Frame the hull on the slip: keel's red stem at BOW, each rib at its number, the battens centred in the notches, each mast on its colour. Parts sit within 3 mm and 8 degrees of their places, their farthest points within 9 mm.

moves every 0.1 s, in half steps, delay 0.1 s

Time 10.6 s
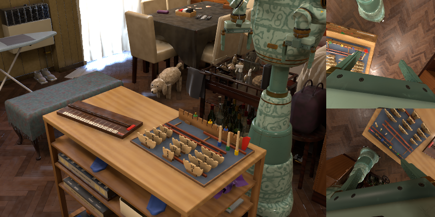C528 R586638649500600500401500489110e565569717 L649648623500600500573500432110e720595608

R500544500e500546498 L500544500e500538498
R500544500e498544500 L500544500e500538498
R500542502e498542500 L500542500e500534498
R500540502e498540500 L500538502e500532498
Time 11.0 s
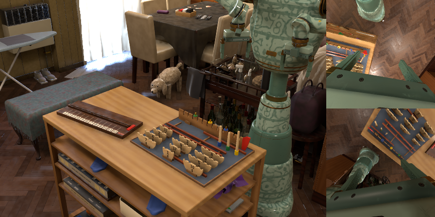C528 R586648649500600500401500489110e565579717 L649658623500600500573500432110e719603608

R500538502e498540500 L502540502e500534498
R500536502e498540500 L502538502e500534498
R502530500e500536500 L500530500e497530496
R500520500e498524502 L500520500
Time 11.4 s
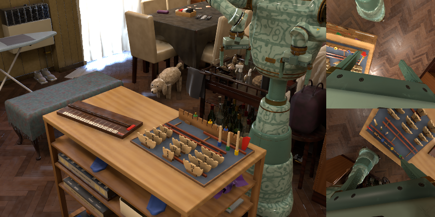C528 R586657649500600500401500489110e565588717 L649666623500600500573500432110e719610608

R500508500 L500508502
hold
hold
R500502502
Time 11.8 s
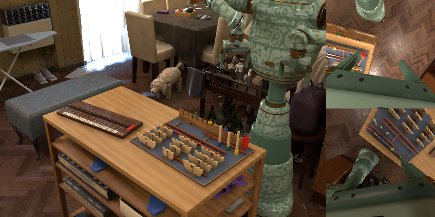C528 R586660649500600500401500489110e565591717 L649669623500600500573500432110e719613607

hold
hold
B500497503
B501491508
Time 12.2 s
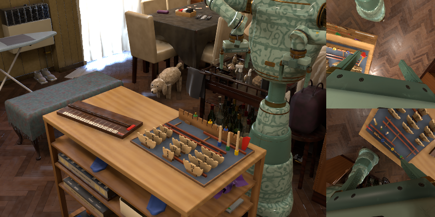C528 R586660649500600500401500489110e565591717 L649669623500600500573500432110e719613607

B501484516
B501476524
B502468531
B504462537
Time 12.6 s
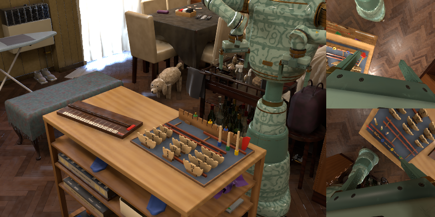C528 R585660649500600500401500484110e560591716 L649669626500600500576500435110e720613614

B504457543
B504451548
B505447551
B506445554
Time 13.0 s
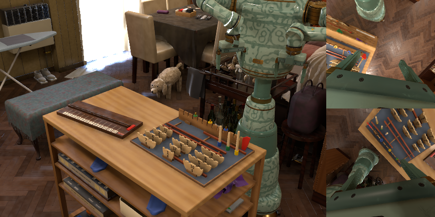C528 R581660650500600500404500472110e548591714 L647669635500600500584500446110e719613633

B506443557
B506442557
B506442556
B506443555
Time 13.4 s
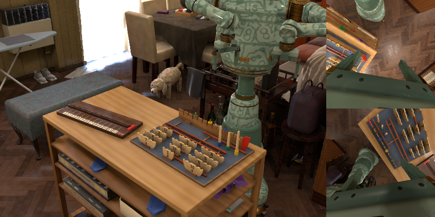C528 R575660651500600500410500456110e532591708 L643669648500600500592500461110e715613658

B505446554
B505450550
B504454545
B503458540
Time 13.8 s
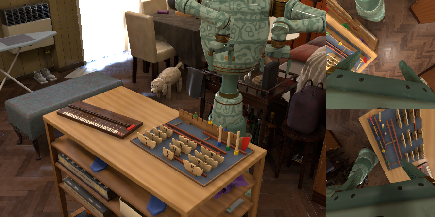C528 R569660651500600500419500442110e518591699 L637669659500600500597500477110e707613680

B503464535
B503472527
B502480520
B501487513
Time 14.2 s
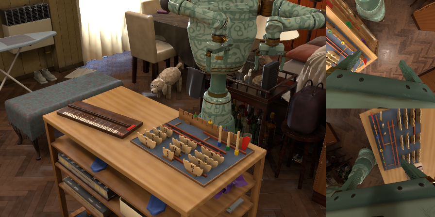C528 R565660650500600500426500433110e509591693 L632669666500600500599500487110e699613694

hold
hold
hold
hold
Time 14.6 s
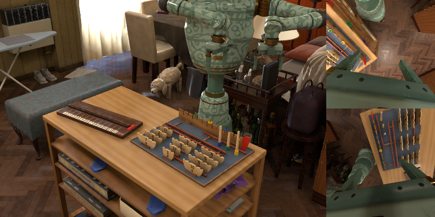C528 R565660650500600500427500431110e507591691 L631669667500600500599500490110e697613697

hold
hold
R500504502 L500504502
R500512502e500512500 L500512502e500508500
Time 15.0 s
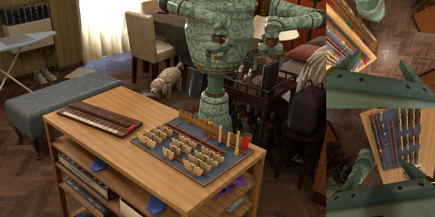C528 R565660649500600500427500431110e508591691 L631669666500600500599500489110e697613697

R500520500e500522498 L500520500e500516498
R500528500e500530498 L500528500e500524498
R500536500e500536498 L498536500e502532498
R498544502e497544496 L500544502e502540498
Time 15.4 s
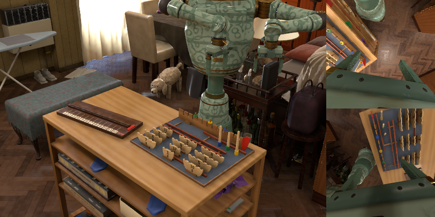C528 R566665649500600500427500431110e507595691 L632674666500600500599500489110e697617696

R500550500e497546496 L500550500e502544498
R500552500e499548494 L500552500e499544496
R500544502e499542496 L500544500e501540496
R500540502e497540496 L500538500e502540498
